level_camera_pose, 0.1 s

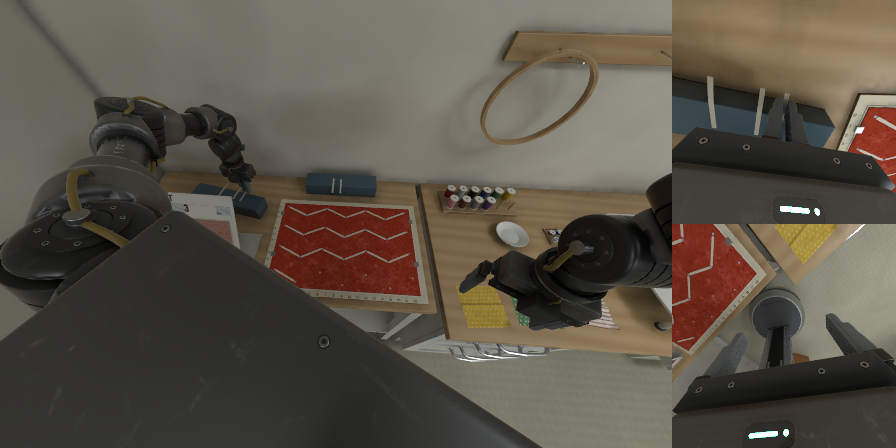R 292 412 105, 0 100 0, 85 0 -53, 110. L -353 658 610, 0 100 0, 96 0 -27, 6. Base. Head 32 56. Camera 1520, 0 83 56, 100 0 0
R573603276500600500585500447110 L412664402500600500596500473006 B500500500 E500500

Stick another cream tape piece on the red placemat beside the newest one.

L412661402500600500596500473007
